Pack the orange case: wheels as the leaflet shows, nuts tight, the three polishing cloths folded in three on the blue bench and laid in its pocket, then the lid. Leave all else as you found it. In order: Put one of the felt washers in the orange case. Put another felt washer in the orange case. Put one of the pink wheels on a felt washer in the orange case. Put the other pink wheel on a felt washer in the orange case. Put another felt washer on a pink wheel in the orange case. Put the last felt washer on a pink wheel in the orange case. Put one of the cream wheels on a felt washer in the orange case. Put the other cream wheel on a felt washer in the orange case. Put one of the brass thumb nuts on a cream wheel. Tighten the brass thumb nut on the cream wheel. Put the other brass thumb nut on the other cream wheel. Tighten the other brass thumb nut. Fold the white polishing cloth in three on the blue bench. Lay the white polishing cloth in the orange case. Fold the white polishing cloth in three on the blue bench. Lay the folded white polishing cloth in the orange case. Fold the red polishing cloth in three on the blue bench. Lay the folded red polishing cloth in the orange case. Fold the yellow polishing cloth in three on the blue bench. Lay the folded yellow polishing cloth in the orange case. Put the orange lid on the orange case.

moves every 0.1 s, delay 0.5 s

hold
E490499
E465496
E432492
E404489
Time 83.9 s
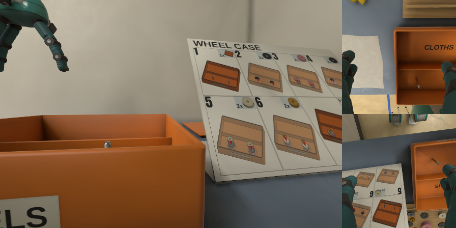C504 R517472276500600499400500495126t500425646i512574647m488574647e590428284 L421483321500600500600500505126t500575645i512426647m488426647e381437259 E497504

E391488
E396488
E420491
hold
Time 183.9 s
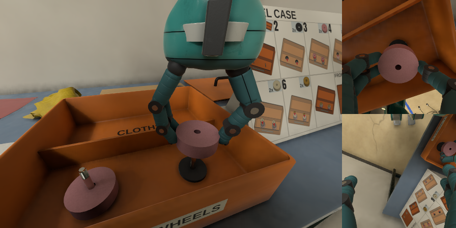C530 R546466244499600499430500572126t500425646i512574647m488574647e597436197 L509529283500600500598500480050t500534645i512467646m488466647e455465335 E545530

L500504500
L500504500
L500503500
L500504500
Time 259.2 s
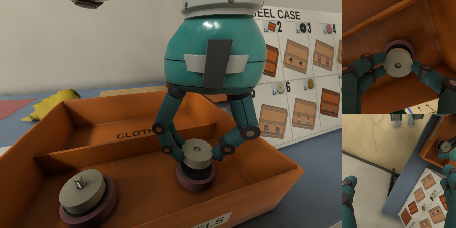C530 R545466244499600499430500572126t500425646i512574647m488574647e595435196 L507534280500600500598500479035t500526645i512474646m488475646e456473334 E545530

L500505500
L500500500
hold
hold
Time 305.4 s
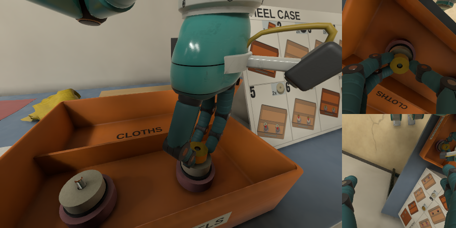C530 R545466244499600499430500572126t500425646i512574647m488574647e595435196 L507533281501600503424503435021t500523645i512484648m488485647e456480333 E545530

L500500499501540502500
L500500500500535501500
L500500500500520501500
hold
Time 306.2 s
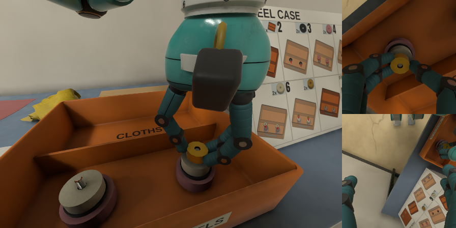C530 R545466244499600499430500572126t500425646i512574647m488574647e595435196 L508533280501600503407499537021t500523645i512485647m488485647e457478334 E545530

Lt500502500i500498500m500498500
Lt500503500i500497500m500497500
Lt500503500i500497500m500496500
Li500497500m500497500
Lt500499500i500494500m500494500
Lt500496500i500496500m500496500
Li500497499
Lm500499499
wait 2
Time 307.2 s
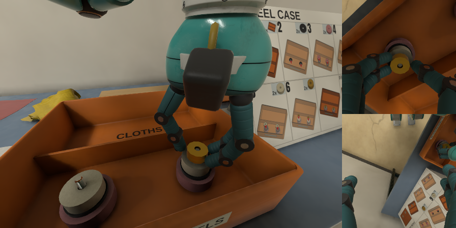C530 R545466244499600499430500572126t500425646i512574647m488574647e595435196 L508533280500600503407499537029t500528646i512481647m488481647e457477334 E545530

hold
L500500500500496500500t500499499
L500500500500485499500
L500500500500474499500
L500500500499470499500t500498499
L500500500499470498500t500499500
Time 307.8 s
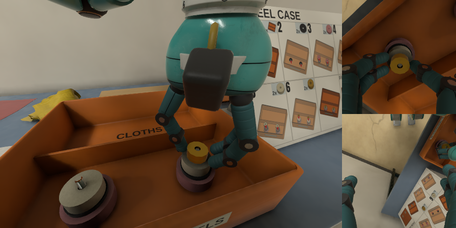C530 R545466244499600499430500572126t500425646i512574647m488574647e595435196 L508533280500600503407499537030t500525646i512477646m488477646e457477334 E545530

L499500500500470498500
L499500500500469499500
L500500500500469499500
L500500500499470499500
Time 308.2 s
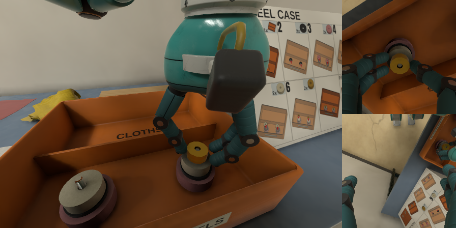C530 R545466244499600499430500572126t500425646i512574647m488574647e595435196 L508533280500600503401500517030t500524645i512477646m488477646e457478334 E545530

L500500499499470498500
L500500500500469498500
L500500500500469499500
L500500500500470499500
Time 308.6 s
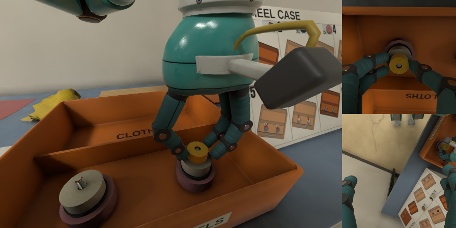C530 R545466244499600499430500572126t500425646i512574647m488574647e595435196 L507533280501600503404502471029t500523645i512477646m488477646e456480334 E545530

L500500500499470499500
L500500500499470499500
L500500500500469499500
L500500500500469498500
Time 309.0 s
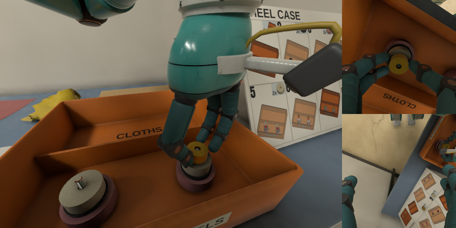C530 R545466244499600499430500572126t500425646i512574647m488574647e595435196 L507533280501600503428503431029t500523645i512477646m488477646e456481333 E545530

L500500500500470498500
L500500500500470499500
L500500500500470499500
L500500500500470499500
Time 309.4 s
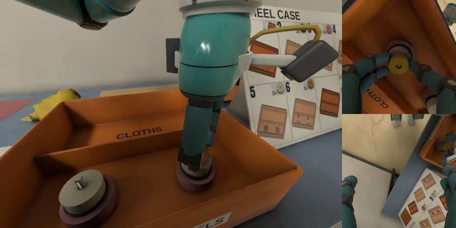C530 R545466244499600499430500572126t500425646i512574647m488574647e595435196 L507533280501600503472503404029t500523645i512477646m488477646e456483333 E545530

L499500500499469498500
L500500500499469498500
L500500500500470499500
L500501500500470499500
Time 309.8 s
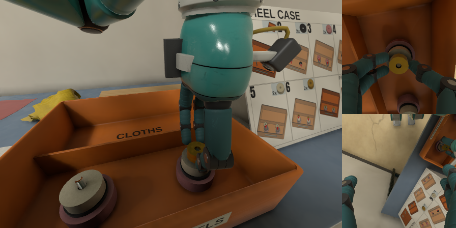C530 R545466244499600499430500572126t500425646i512574647m488574647e595435196 L507533280501600503518503402029t500523645i512477646m488477646e457485333 E545530

L500501501500469499500
L500500501500469499500
L500500500500474499500
L500500500500485499500
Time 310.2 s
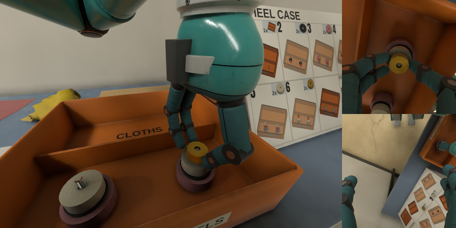C530 R545466244499600499430500572126t500425646i512574647m488574647e595435196 L507533280501600503556502417029t500523645i512477646m488477646e456487332 E545530

Lt500501500
L499500500
hold
hold
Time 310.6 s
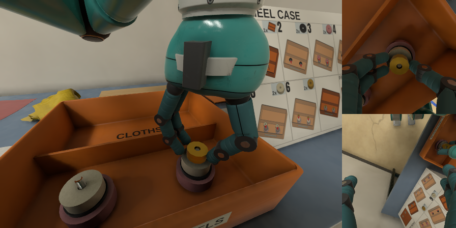C530 R545466244499600499430500572126t500425646i512574647m488574647e595435196 L507533280501600504587501451029t500523645i512477646m488477646e457489332 E545530

Lt500499500
hold
hold
Lt500501500i500505500m500504500
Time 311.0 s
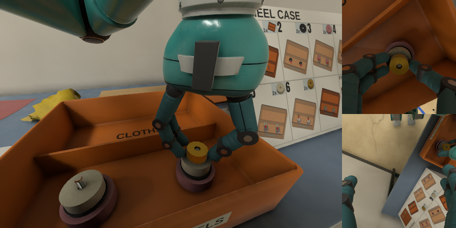C530 R545466244499600499430500572126t500425646i512574647m488574647e595435196 L507533280501600504593501463030t500524645i512477646m488477646e456489332 E545530

Lt500501500
Lt500501500m500504500
Li500505500m500504500
Li500505500m500504500
Li500505500m500504500
Li500499500m500504500
Li500499500m500505500
L501500499t500497499i500503499m500501499
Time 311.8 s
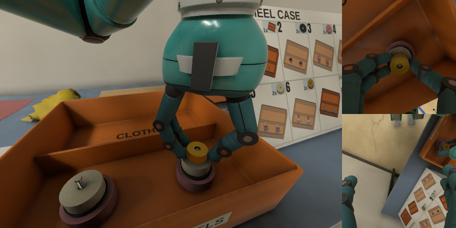C530 R545466244499600499430500572126t500425646i512574647m488574647e595435196 L507533280501600504593501463026t500525645i512482646m488481646e457489332 E545530

Lt500495499i500506499m500503499
Li500506498
L500500500t500495499m500504499
Lt500495499i500506498
hold
Lt500497499i500504499m500502499
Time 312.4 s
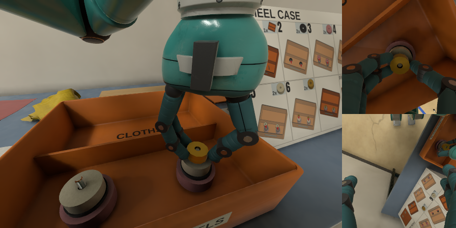C530 R545466244499600499430500572126t500425646i512574647m488574647e595435196 L507533280501600504593501463024t500525645i512483647m488484647e457489332 E545530

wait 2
L500500500500505500500
L500500500500520501500
L501500500500533502500
L501500500500538502500
L500500500500540501500
L500500500500540501500
L501500500501539502500
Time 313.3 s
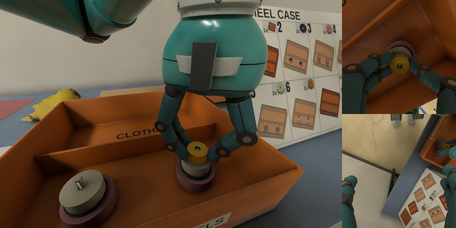C530 R545466244499600499430500572126t500425646i512574647m488574647e595435196 L507533280501600504590501456022t500524645i512484647m488484646e456489332 E545530

L501500500501539502500
L500500500500540502500
L500499500500540502500
L501500500501539502500
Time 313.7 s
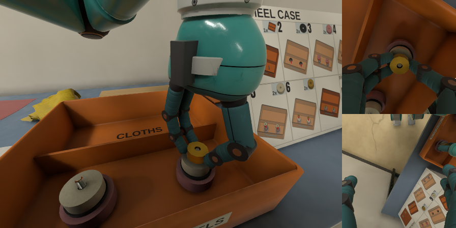C530 R545466244499600499430500572126t500425646i512574647m488574647e595435196 L507533280501600503551502414022t500523645i512484647m488484646e456486332 E545530

L501500500501539502500
L500500500500539501500
L500500500500539501500
L500500500501540502500
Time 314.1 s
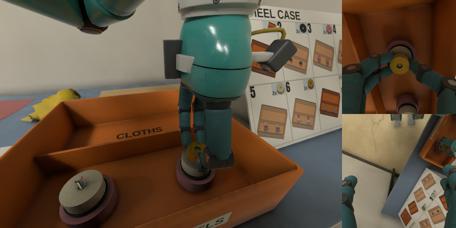C530 R545466244499600499430500572126t500425646i512574647m488574647e595435196 L507533281501600503494503400022t500523645i512484647m488484646e456484333 E545530

L501500499501540502500
L501500499500539502500
L500500500500539502500
L500500500500539502500
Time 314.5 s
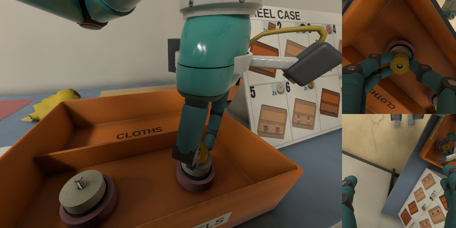C530 R545466244499600499430500572126t500425646i512574647m488574647e595435196 L507533281501600503439503421022t500523645i512484647m488484646e456482333 E545530

L500500499501539502500
L500500499501540502500
L500500499500535502500
L500500500500520501500
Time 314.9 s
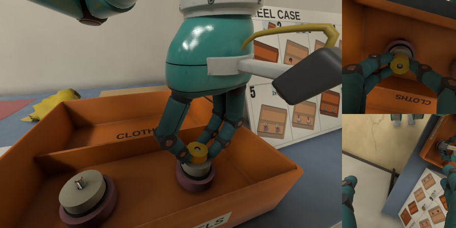C530 R545466244499600499430500572126t500425646i512574647m488574647e595435196 L508533280501600503405502469022t500523645i512484647m488484646e456480333 E545530

hold
hold
L500500500i500505498m500501500
Lt500499500i500502499
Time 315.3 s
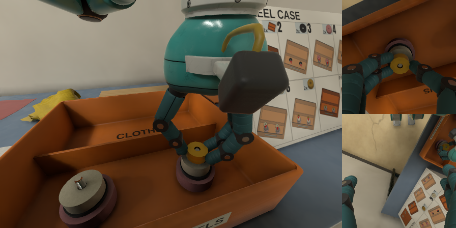C530 R545466244499600499430500572126t500425646i512574647m488574647e595435196 L508533280500600503402500521022t500524645i512484647m488485646e457479334 E545530

Lt500501500i500499500m500499500
Lt500502500i500498500m500498500
Lt500502500i500497500m500497500
Li500498500
Lt500500499i500497500m500497500
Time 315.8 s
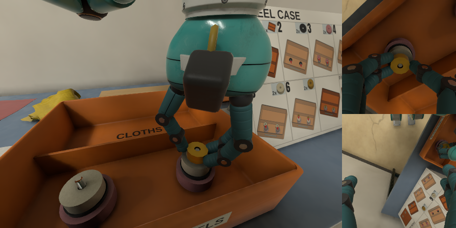C530 R545466244499600499430500572126t500425646i512574647m488574647e595435196 L508533280500600503407499537026t500526645i512482647m488483646e457478334 E545530

Lt500498500i500496500m500496500
Lm500496500
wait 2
L500500500500497500500
L500500500500485499500t500499500
L500500500499474499500
L500500500499470499500
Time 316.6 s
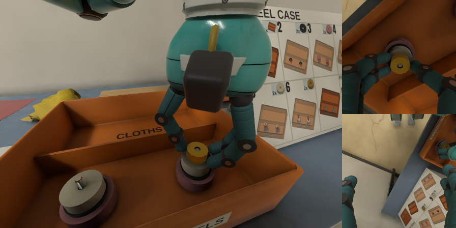C530 R545466244499600499430500572126t500425646i512574647m488574647e595435196 L508533280500600503407499537029t500525645i512478647m488479646e457478334 E545530

L500500500500469498500
L499500499500469498500
L499500499500470499500t500499500
L500500500499470499500
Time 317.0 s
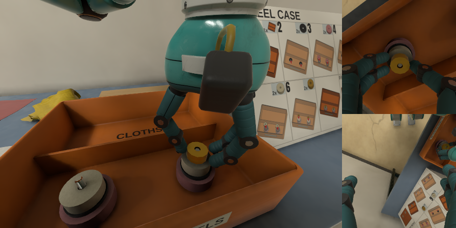C530 R545466244499600499430500572126t500425646i512574647m488574647e595435196 L508533280500600503401500517030t500525645i512477647m488478646e457479334 E545530

L500500500499470499500
L500500500500470499500
L500500500500469498500
L500500501500469498500
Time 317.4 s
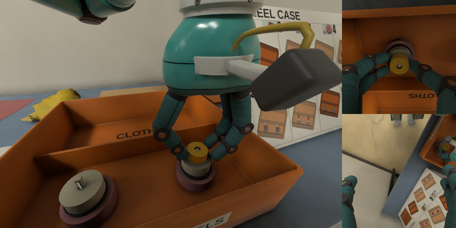C530 R545466244499600499430500572126t500425646i512574647m488574647e595435196 L507533280501600503404502471029t500524645i512477647m488478646e457481333 E545530

L500501501500470499500
L500500500499470499500t500501500
L500500500499469499500
L499500500500469499500
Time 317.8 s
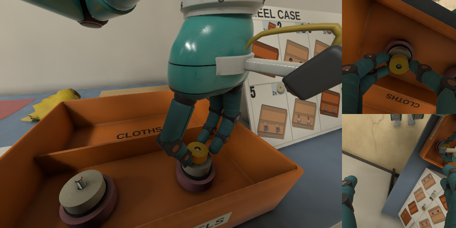C530 R545466244499600499430500572126t500425646i512574647m488574647e595435196 L508533280501600503428503431029t500523645i512477647m488478646e456482333 E545530

L500500500500470498500
L500500500500470498500
L500500500500470499500
L500500500500470499500
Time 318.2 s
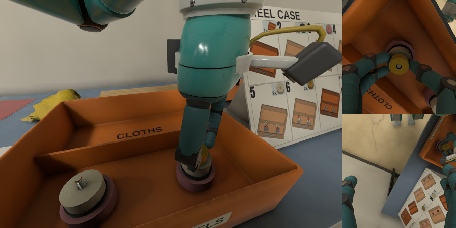C530 R545466244499600499430500572126t500425646i512574647m488574647e595435196 L507533280501600503461503408029t500524645i512477647m488478646e456484333 E545530

L500500499500469499500
L500500499499469499500
L500500500499469498500
L500500501500470498500
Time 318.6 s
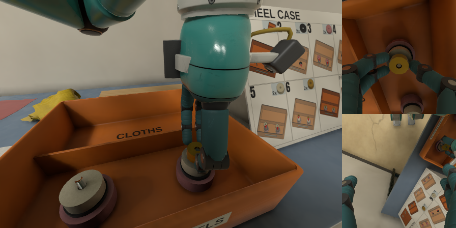C530 R545466244499600499430500572126t500425646i512574647m488574647e595435196 L507533280501600503506503400030t500524645i512477647m488478646e456485333 E545530

L500500500500470499500
L500500500500470499500
L500500500500470499500
L500500500500473499500
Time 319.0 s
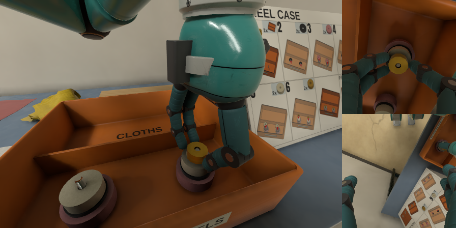C530 R545466244499600499430500572126t500425646i512574647m488574647e595435196 L507533280501600503551502414030t500524645i512477647m488478646e457487332 E545530

L500501500500485499500
hold
L499500500500499500500
hold
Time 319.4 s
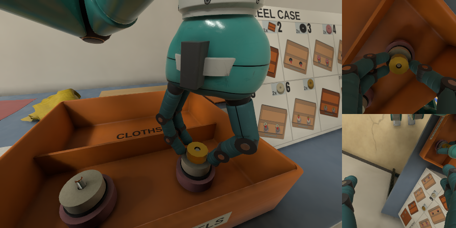C530 R545466244499600499430500572126t500425646i512574647m488574647e595435196 L507533280501600504584501445030t500524645i512477647m488478646e457489332 E545530

hold
hold
hold
Lt500495500i500506500m500504500
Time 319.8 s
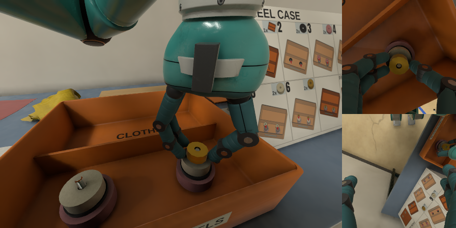C530 R545466244499600499430500572126t500425646i512574647m488574647e595435196 L507533280501600504593501462030t500524645i512477647m488478646e457491331 E545530

hold
Lt500498500i500506500m500504500
Lt500501500i500506500m500504501
Li500501499m500504500
Lm500505500
Li500500499m500506499
Lt500497499i500503499m500502499
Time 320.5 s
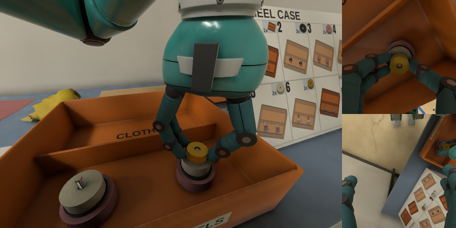C530 R545466244499600499430500572126t500425646i512574647m488574647e595435196 L507533280501600504593501463024t500522646i512481647m488481646e457491331 E545530

Lt500494498i500505499m500503498
L501500500t500492498i500507499m500505498
Li500506498
Lt500495499i500505499m500504499
hold
Li500504499
hold
Lm500504499
hold
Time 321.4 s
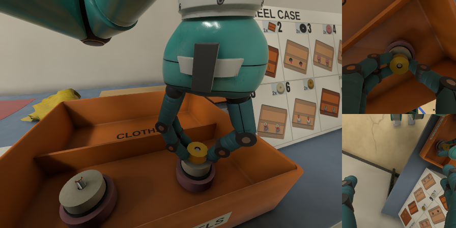C530 R545466244499600499430500572126t500425646i512574647m488574647e595435196 L507533280501600504593501463022t500522646i512483647m488484647e457491331 E545530

L500500500500505500500
L500500500500520501500
L500500500500534502500
L501500500500539502500
L500500500500539501500
L500500500500539501500
L501500500501540502500
L500500500501539502500
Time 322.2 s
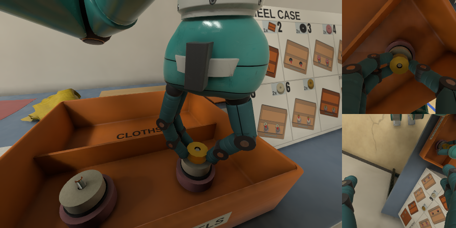C530 R545466244499600499430500572126t500425646i512574647m488574647e595435196 L507533280501600504583502445021t500522646i512483647m488484647e457490331 E545530

L500500500500539502500
L500500500500540502500
L500500500500539502500
L500500500501539502500
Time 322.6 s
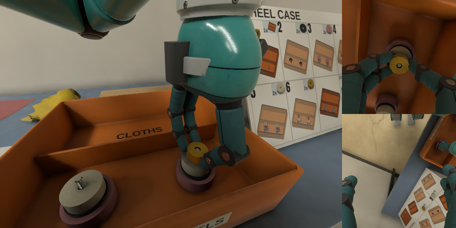C530 R545466244499600499430500572126t500425646i512574647m488574647e595435196 L507533280501600504530503405021t500522646i512482647m488484647e456487332 E545530

L501500500501540502500
L500500500500540502500
L500500500500539502500
L500500500501539501500
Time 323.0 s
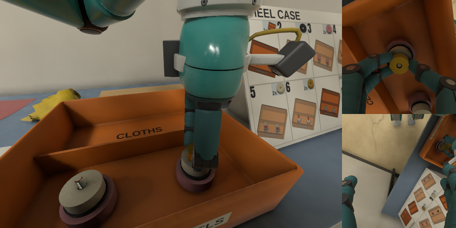C530 R545466244499600499430500572126t500425646i512574647m488574647e595435196 L507533280501600503472503404021t500522646i512482647m488484647e456484333 E545530

L500500500500540501500
L500500500500540502500
L500500500501539502500
L501500500501539502500
